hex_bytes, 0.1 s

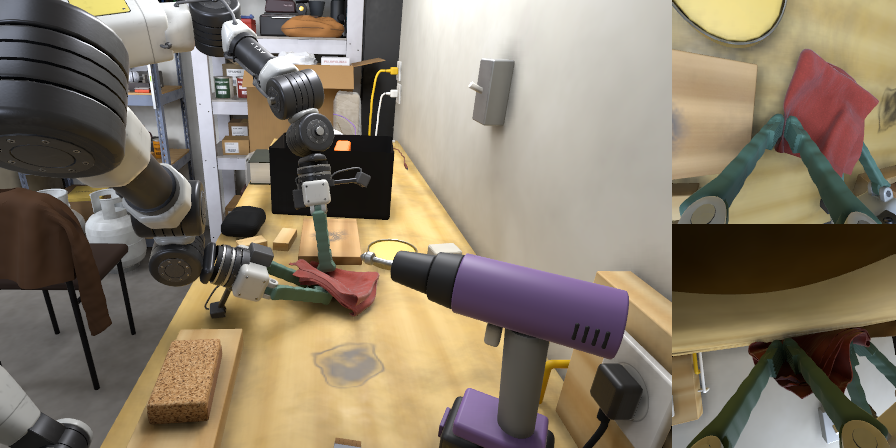R -11 397 626, 87 42 26, -29 1 96, 0. L -11 398 724, 15 93 -33, -1 -34 -94, 2. Camera 1309, 1 39 92, 100 -2 0

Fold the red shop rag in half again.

80B7E07E77F9815812FF9800800800800800800FFF
